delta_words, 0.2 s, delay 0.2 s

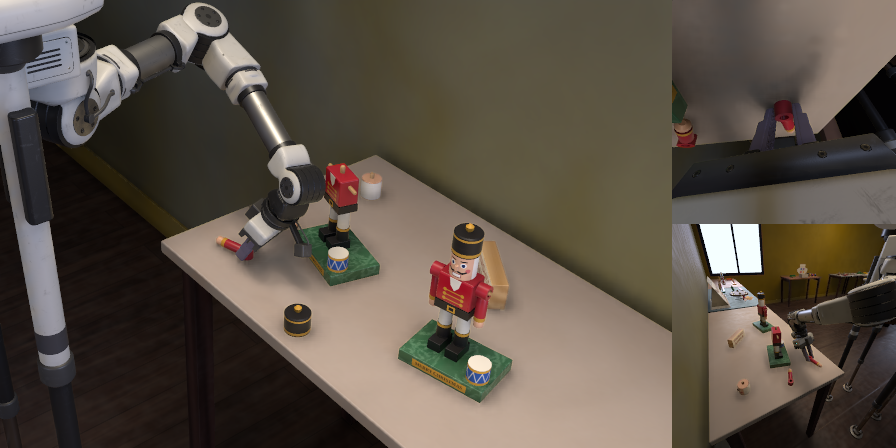R -108 1061 1465, -44 85 28, -54 0 -84, 24. Base. Camera 1080, 3 56 83, 100 -6 0

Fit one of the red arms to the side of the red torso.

R right 19 up 38 away 19 tipnear 9 cw 5 tipright 12 close 23 B500500500
